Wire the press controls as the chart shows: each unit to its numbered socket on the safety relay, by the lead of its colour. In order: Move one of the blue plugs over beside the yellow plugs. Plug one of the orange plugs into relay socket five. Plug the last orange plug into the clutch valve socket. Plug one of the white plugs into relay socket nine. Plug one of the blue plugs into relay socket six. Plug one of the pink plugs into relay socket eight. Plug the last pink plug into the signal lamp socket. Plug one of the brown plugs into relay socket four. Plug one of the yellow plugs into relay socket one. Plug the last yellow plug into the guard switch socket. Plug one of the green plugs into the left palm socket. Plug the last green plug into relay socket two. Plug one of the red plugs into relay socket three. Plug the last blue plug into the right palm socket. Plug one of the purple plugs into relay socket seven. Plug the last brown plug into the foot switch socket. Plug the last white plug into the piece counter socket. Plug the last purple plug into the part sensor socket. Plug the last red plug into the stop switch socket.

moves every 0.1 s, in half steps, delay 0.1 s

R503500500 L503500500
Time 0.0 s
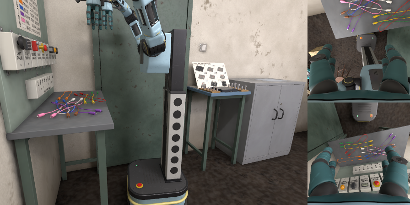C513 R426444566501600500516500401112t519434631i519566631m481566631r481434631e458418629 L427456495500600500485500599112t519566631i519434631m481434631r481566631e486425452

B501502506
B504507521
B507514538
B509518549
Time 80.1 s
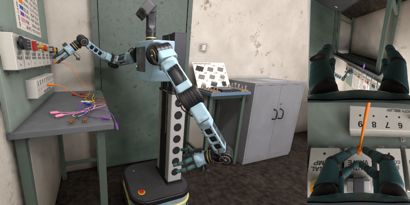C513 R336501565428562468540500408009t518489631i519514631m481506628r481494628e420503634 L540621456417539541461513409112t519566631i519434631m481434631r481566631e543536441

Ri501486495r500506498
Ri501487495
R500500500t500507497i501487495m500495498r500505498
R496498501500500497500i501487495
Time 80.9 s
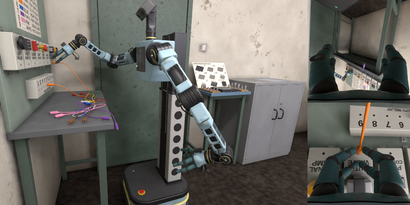C513 R334501565429564469540499409010t518489630i519514631m481506629r481494629e419502632 L540621456417539541461513409112t519566631i519434631m481434631r481566631e543536441

R501498502495500521500
R502500503493500522500i501486494m500494497r500506497
R501500502493500517500t500509496i501483493m500492496r500509496
R500498500495500511500t500511495i501481491m500489494r500511494
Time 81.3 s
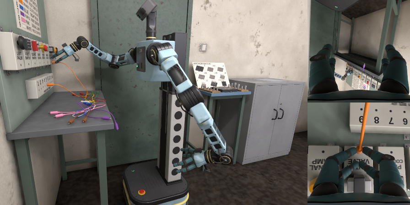C513 R334500565423555467540501408009t518489630i519514631m481506629r481494629e421503634 L540621456417539541461512409112t519566631i519434631m481434631r481566631e543536441

R497498500t500513494i501478490m500486493r500514493
R493498497t500515493i501476488m500484491r500516491
R488500496t500517492i501473486m500481489r500519489
R488500496
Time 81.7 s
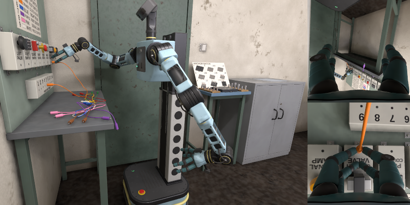C513 R333500565422552466540501408008t518490630i519514631m481505628r481494628e422504635 L540621456417539541461512409112t519566631i519434631m481434631r481566631e543536441

R490500497
Ri501472485
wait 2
R497500500498500501500t500508496i500486494m500490495r500510495
R500500500t500501500i500501500m500501500r500501500
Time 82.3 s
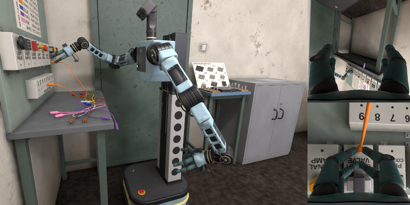C513 R333500565422552466540501408008t518490630i519514631m481505628r481495628e421504635 L540621456417539541461512409112t519566631i519434631m481434631r481566631e543536441

Rt500498500i500502500m500502500r500498500
R500502500498500501500t500496500i500504500m500504500r500496500
R501504502495504506500t500494500i500504499m500507500r500492500
R504506502494508512500t500493501i500504500m500508502r500491502
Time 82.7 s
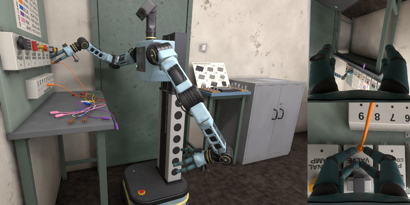C513 R333500564422552466540501408013t518488630i519517631m481508629r481492629e422504635 L540621456417539541461513409112t519566631i519434631m481434631r481566631e543536441

R506506501493512517500t500496501i500501500m500508502r500492502
R507506500494512519500m500506502r500494502
R506504498495508513500
Ri500499500
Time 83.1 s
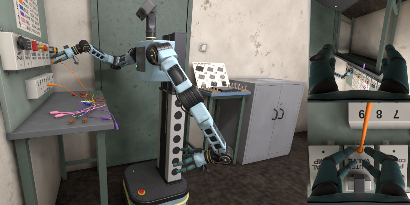C513 R333501565415543469534500406022t518482631i519519631m481516630r481484631e424506637 L540621456417539541461513409112t519566631i519434631m481434631r481566631e543536441

R503500500
Rm500501500
hold
R501498502500500503500t500505500i500496500m500495500r500505500
R501498502497500507500m500495500
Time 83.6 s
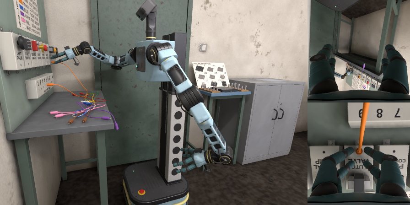C513 R334501565414541470533500406021t518482631i519519631m481518631r481482631e425506638 L540621456417539541461513409112t519566631i519434631m481434631r481566631e543536441

R503498500497500510500t500505500i500496500r500505500
R504498499496500508500t500505500i500496500m500495500r500505500
Rt501500500i500498500
R503498500t500509496i500486494m500486494r500514494
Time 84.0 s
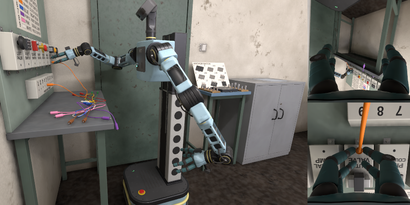C513 R334501565412536470533500405013t518487631i519515631m481513631r481487631e426507639 L540621456417539541461513409112t519566631i519434631m481434631r481566631e543536441

Rt500518490i500472485m500475485r500526485
R501498502501500502500t500522488i500468481m500472482r500528481
R501496502t500520490i500471483m500478486r500523485
R497496500500500503500t500521489i500468481m500476484r500525483
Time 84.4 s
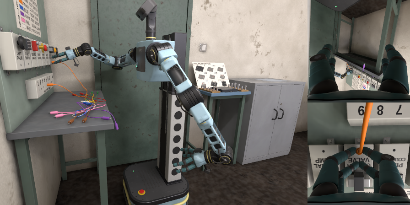C513 R334501564412535469533500406008t519489630i519513630m481505628r481495628e426507639 L540621456417539541461513409112t519566631i519434631m481434631r481566631e543536441

R492496499i500467480m500475483
R486496498i500467479r500526482
R482498495
R479500495
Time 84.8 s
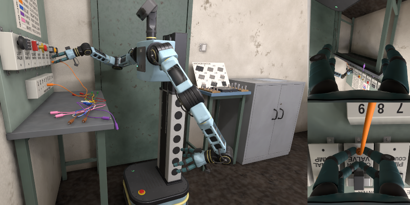C513 R333500564411535469533500406008t519489630i519513630m481505628r481495628e426507638 L540621456417539541461512409112t519566631i519434631m481434631r481566631e543536441

R479502495500500503500
R479502495t499522488i500466479m500474482r500526481
hold
hold
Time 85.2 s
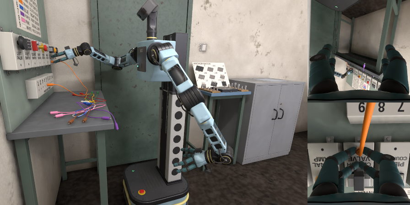C513 R332500564411535469533500406008t519489630i519513630m481505628r481495628e425507637 L540621456417539541461512409112t519566631i519434631m481434631r481566631e543536441

Rt500523487i500466478m500473481r500527480
hold
hold
R497500500r500528480
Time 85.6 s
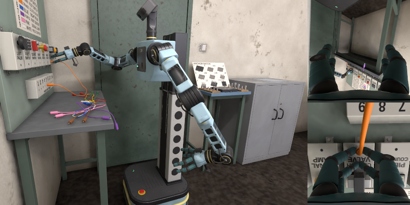C513 R332500564411535469533500406008t519489629i519513630m481505628r481495628e425507637 L540621456417539541461512409112t519566631i519434631m481434631r481566631e543536441

R506498501i500465478
R507498503m500472480
hold
hold
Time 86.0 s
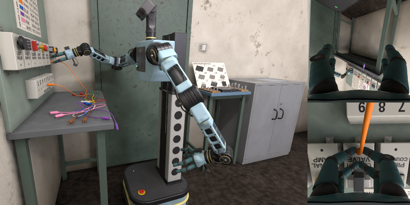C513 R332501564411534469533500406008t519489629i519513630m481505628r481495628e425507638 L540621456417539541461513409112t519566631i519434631m481434631r481566631e543536441

hold
Rt500512495i500481491m500485492r500515492
R503498500t501500500i500499500m500501500r500501500
Rt500498500i500502500m500502500r500498500
R501498502t500496500i500504500m500504500r500496500
Rt499493500i500507500m500509501r500490501
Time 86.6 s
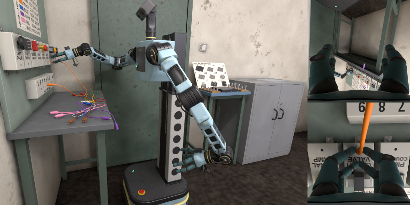C513 R332500564411534469533500406013t520487630i519515631m481508629r481493629e426507638 L540621456417539541461513409112t519566631i519434631m481434631r481566631e543536441

Rt499491501i500508500m500510502r500489502
Rt499495501i500504500m500510502r500489502
Ri500501500
Rm500504501r500495501
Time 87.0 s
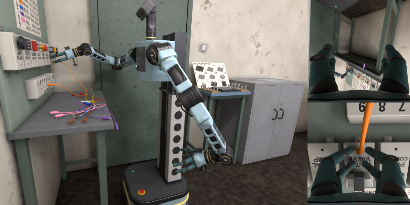C513 R332500564411534469533500406027t519479631i519522631m481516630r481484630e426507638 L540621456417539541461513409112t519566631i519434631m481434631r481566631e543536441

hold
Rm500502500
Rt500499500m500502500
R511494505501500492500
R526488509507500478500
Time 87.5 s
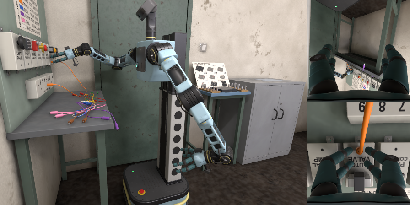C513 R332500564411534469533500406026t518479631i519521631m481520631r481479631e426507638 L540621456417539541461513409112t519566631i519434631m481434631r481566631e543536441

R542478514513500466500
R554470518516500460500
R569456522516500457500
R583438527515500455500
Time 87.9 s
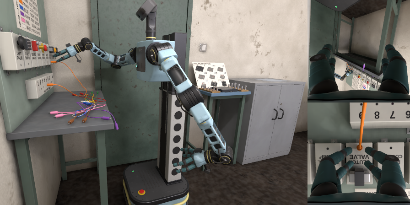C513 R338498566418550472533500405027t518479631i519521631m481521631r481479631e424503638 L540621456417539541461513409112t519566631i519434631m481434631r481566631e543536441

R576440525513500464500
R549460517
hold
hold
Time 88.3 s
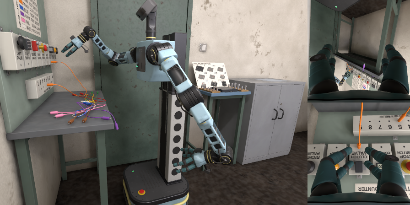C513 R351489570431568476533500406027t518479631i519521631m481521631r481479631e421497636 L540621456417539541461513409112t519566631i519434631m481434631r481566631e543536441

hold
hold
R549508507499512496500
R597520510501526492500
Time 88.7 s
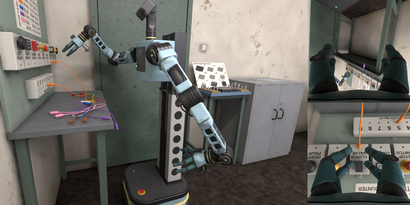C513 R352489571432569477532500405027t518479631i519521631m481521631r481479631e421497636 L540621456417539541461513409112t519566631i519434631m481434631r481566631e543536441

R629532507502538489500
R631542495501544487500e501490504
R607560464500546486500e472482471
R578576433500544486500e447482439
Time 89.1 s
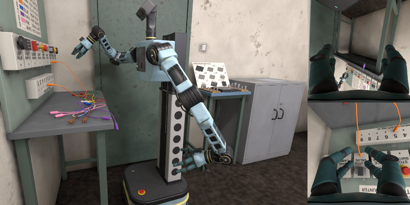C513 R370493572432572490514499401027t518479631i519521631m481521631r481479631e423496638 L540621456417539541461512409112t519566631i519434631m481434631r481566631e543536440

R551588410500542486500e433478412
R536592399498540487500e433470395
R529592396498540487500e438464387
R529590396498540490500e450468381
